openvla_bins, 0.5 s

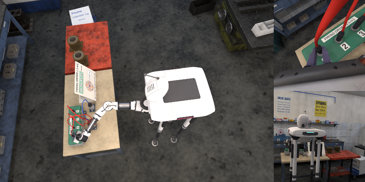R -631 450 1846, -66 10 74, 29 -87 39, 18. Base. Camera 2018, -3 -42 -91

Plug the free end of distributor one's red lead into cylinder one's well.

129 132 136 128 128 128 0 128 128 128
